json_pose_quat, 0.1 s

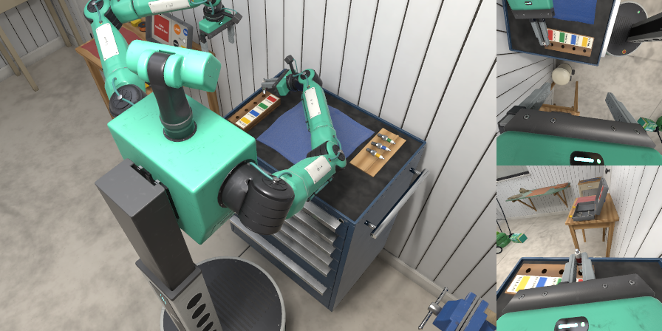R 636 258 1061, -18 90 -41, 98 19 0, 11. L 488 336 1284, -1 0 -100, -100 1 1, 110. Base. Camera -299 -613 2175, 41 46 -79, 68 -73 -7
{"right": {"position": [0.636, 0.258, 1.061], "rotation": [0.421, -0.533, -0.648, -0.344], "gripper": 0.011}, "left": {"position": [0.488, 0.336, 1.284], "rotation": [0.001, 0.705, -0.709, -0.003], "gripper": 0.110}, "base": [0.000, 0.000, 0.000]}

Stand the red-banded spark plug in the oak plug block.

{"right": {"position": [0.633, 0.257, 1.056], "gripper": 0.000}, "left": {"rotation": [0.000, 0.705, -0.710, -0.004]}}
